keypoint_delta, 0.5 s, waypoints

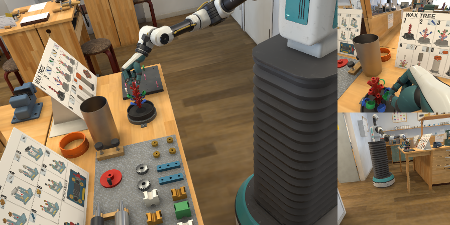R -254 685 1100, 8 82 -56, -99 0 -14, 0, tips 15 40 124, 17 52 125, 7 44 68, -9 40 61, -21 40 55. Base. Camera 1657, -10 60 79, 99 16 0

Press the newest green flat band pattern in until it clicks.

R496484527507501502494503503t501489501i499511500m500500505r500500503l500499502 B500500501
